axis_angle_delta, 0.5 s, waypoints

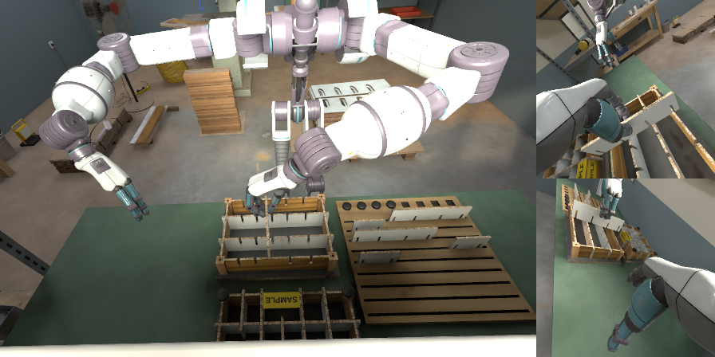R 624 -576 186, 0 -1 -100, 66 75 0, 119, tips 21 -14 152, 30 130 154, 6 130 155. L 672 -159 183, -1 -5 -100, -2 100 -5, 1, tips 21 -47 153, 30 -69 154, 6 -69 155. Base. Camera 1139 -123 772, -70 -4 -71, 1 100 -6

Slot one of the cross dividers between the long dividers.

right position: 0.0 0.0 0.0; rotation: 0.64 -0.76 -0.06 0.1; thumb: 0.0 0.0 0.0; index: 0.0 0.0 0.0; middle: 0.0 0.0 0.0
left position: -0.7 -3.8 -1.6; rotation: -0.32 -0.05 -0.95 1.5; gripper: 0.0; thumb: 0.1 -1.2 -0.4; index: 0.0 0.6 -0.2; middle: 0.0 0.5 -0.2
base: 0.0 0.0 0.0
